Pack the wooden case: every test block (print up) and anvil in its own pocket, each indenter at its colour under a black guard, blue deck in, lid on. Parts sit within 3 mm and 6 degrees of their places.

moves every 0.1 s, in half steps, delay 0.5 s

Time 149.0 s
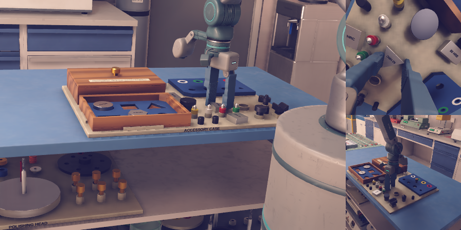C520 R536611592500600500433500574045e561468544

R468450481500466500500
R452456471500450500500
R439466465500434500500
R429472462498424501500
R427480459498420501500
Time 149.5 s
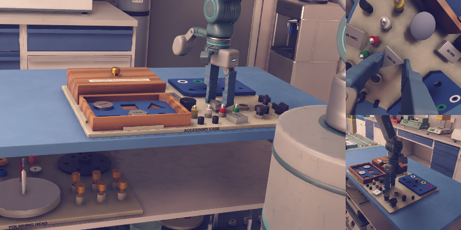C520 R536608592500600500431500573045e562466542

R428486458498420501500
R428494457500420500500
R425496458500420500500
R427496460500420500500
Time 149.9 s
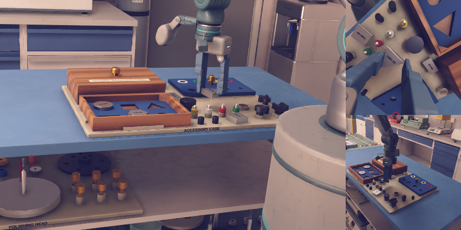C520 R527599587500600501412500547045e559461535

R429496461498422501500
R435500464497428501500
R443506466499438502500
R459516475500456500500
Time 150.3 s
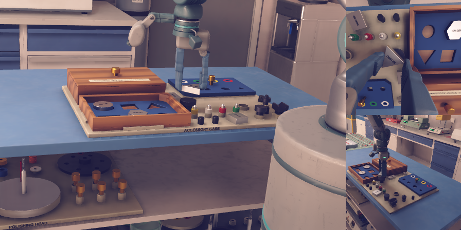C520 R512597579500600500400500492045e552461530

R477524484500472500500
R490526493
R500520497501496502500
R502516499
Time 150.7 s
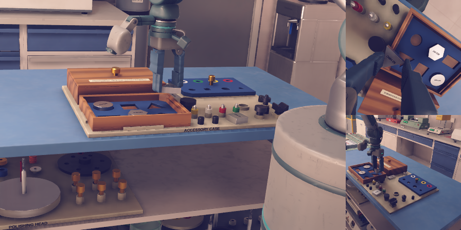C520 R497597572500600500419500441045e544464526

R503514497
hold
hold
hold
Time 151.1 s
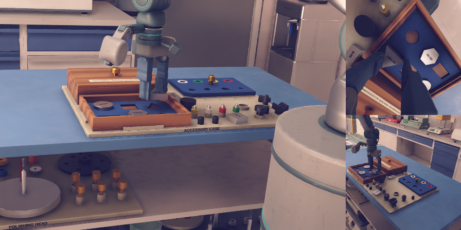C520 R490602568501600500435500424045e539468526

hold
hold
hold
hold
